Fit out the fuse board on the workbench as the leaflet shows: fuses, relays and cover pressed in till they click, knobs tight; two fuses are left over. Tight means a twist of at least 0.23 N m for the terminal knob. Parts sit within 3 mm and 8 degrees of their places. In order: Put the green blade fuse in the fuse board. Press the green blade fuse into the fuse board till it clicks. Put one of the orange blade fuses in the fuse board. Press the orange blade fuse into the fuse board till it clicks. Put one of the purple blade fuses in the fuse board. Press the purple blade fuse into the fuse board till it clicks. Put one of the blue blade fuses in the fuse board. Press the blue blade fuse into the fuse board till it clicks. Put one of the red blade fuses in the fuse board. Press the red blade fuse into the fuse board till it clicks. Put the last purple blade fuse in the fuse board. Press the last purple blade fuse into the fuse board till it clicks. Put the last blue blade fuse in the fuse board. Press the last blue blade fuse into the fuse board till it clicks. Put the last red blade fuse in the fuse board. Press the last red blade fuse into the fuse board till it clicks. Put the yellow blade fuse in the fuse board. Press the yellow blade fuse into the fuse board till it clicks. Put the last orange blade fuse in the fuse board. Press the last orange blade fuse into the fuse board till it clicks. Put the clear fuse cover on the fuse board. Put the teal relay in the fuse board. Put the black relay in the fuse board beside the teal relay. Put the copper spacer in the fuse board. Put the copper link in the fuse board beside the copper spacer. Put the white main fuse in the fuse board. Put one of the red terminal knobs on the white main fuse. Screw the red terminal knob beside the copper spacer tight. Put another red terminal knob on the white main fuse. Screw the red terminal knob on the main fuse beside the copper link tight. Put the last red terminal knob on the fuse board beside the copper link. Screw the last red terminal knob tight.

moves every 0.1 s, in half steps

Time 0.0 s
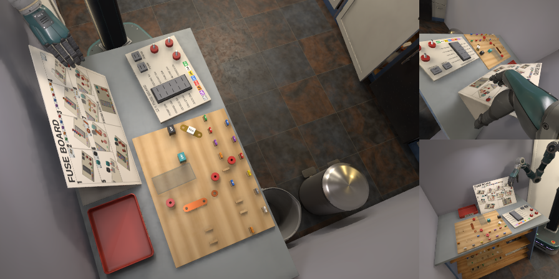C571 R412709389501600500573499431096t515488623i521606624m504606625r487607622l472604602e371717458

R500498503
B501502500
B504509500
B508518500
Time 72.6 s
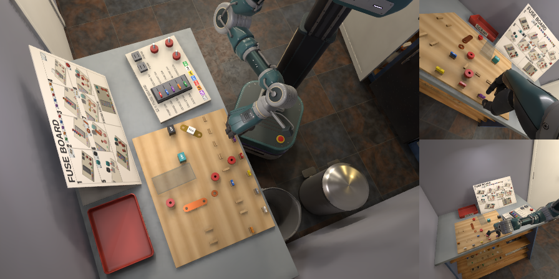C571 R544749339494600498408494462006t515532624i515562625m507543574r490540566l479539559e538712425

R501508498
R501518494499502497500
R499522493
R500516496
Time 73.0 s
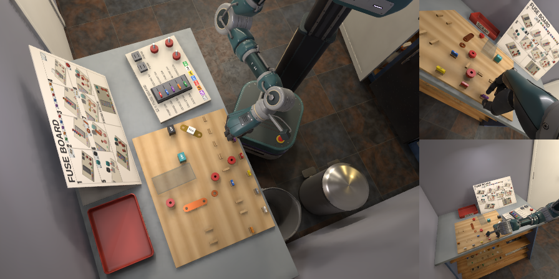C571 R543753338496600498407495463006t515532624i515562625m507543574r490540566l479539559e539712425

R501508498
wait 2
Rt500502500i500498500
Rt500504500i500496500
Rt500504500
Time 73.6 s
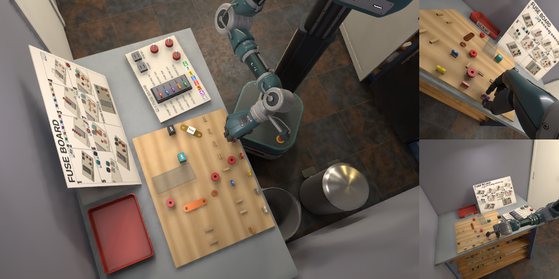C571 R543753338496600498407495463003t515534624i516560625m507543574r490540566l479539559e539712425

Rt500504500i501496500
Rt500504500i501496500
Rt500504500i501496500
Rt500504500i500496500
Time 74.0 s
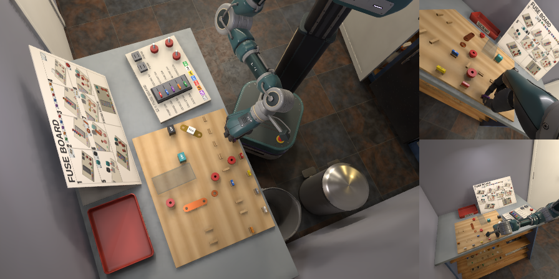C571 R543753337496600498407495463000t515538624i517556626m506543574r490540566l479539559e539712425

Rt500502499i500497499
Rt501506497i501493497m500500498r500500498l500500498
Rt501508497i502492497m500500497r500500497
Rt501509497m500500497r500500497l501500497
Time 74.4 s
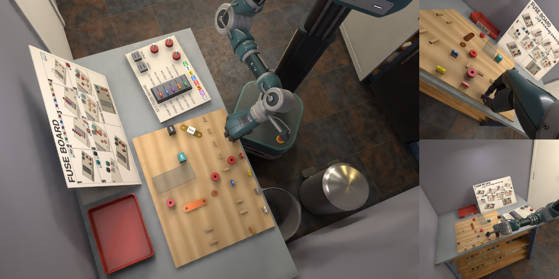C571 R543753337496600498407495463000t515539624i517555625m507544572r490540564l478540558e539712425

R504488502m500500497r500500497
R504472502500502500500t500507498i500491497m500500497r500500497l501501498
R501452503500512500500m500500497r500500497l500500498e496498482
R497438505500524500500e502498471
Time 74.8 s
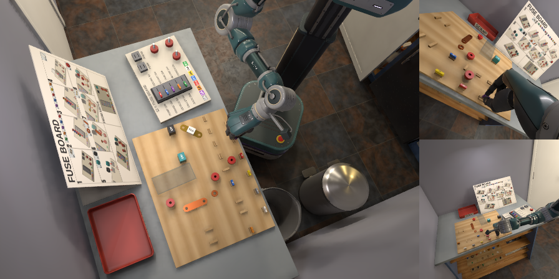C571 R543748338496600498406495466000t515539624i516554625m507544568r490540560l479540555e539712424

R486432518500532500500i501492497m500500497r500501497l500500498
R472436535500534500500
R457456556500534500500e531518528
R441480573502532501500t501508497m500500497r500501498l500501498e552530555
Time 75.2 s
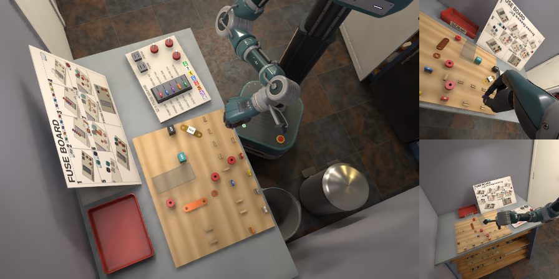C571 R537735344496600498401495489000t515539624i516554625m507544566r490541558l479540553e541713423

R435496583502526501500e531518569
R433502584502518501500
R431502583m500501499r499501499l500501499
R431502583501498503500
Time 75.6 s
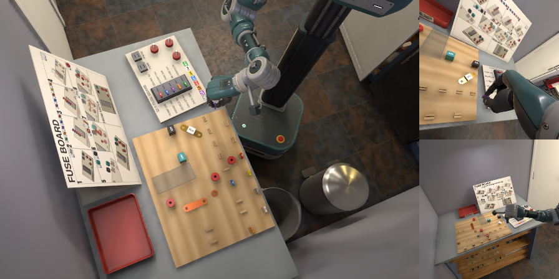C571 R523735361496600500400496503000t515539624i516554625m507544563r490542556l478541551e543714439

R432502582501488503500
R434502582502478501500
R437502580500472500500e465428626
R439502576499468502500e470416625
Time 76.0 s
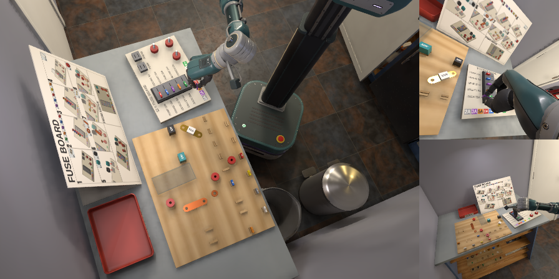C571 R508736379496600499401495488000t515539624i516554625m507545563r490542556l478542551e536703464

R446506568499466502500
R454512557500466500500
R470524539500470500500
R483534523499476502500
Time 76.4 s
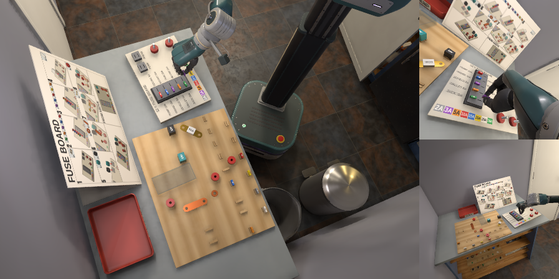C571 R498738390496600498407495465000t515539624i516554625m507545563r490542556l478542551e534688483

R494534511499486502500
R499526502
R503514499500498500500
hold
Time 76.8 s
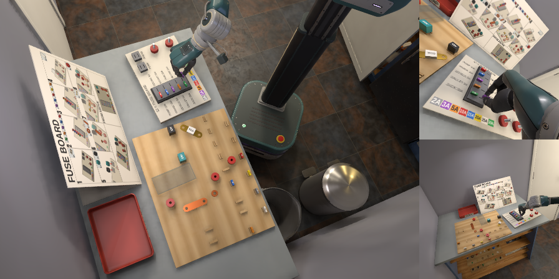C571 R497744392496600497409495459000t515539624i516554625m507545563r490542556l478542551e536687485

hold
R501500498t502508498r500501500
R501502498
R500508496
